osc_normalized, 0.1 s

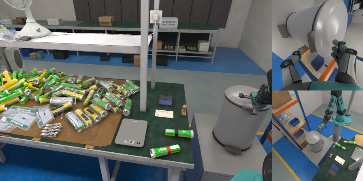R 282 -407 390, 34 -60 -72, 36 -62 70, 74, tips 0 -45 121, 19 43 123, 0 43 123, -19 43 123. Camera 49 505 921, 70 -48 -52, -57 -82 -1

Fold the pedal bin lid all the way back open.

[0.031, -0.030, -0.039, 0.000, 0.000, 0.000, -0.40, 0.000, 0.000, 0.000, 0.000, 0.000, 0.000, 0.000, 0.000, 0.000, 0.000, 0.000, 0.000]
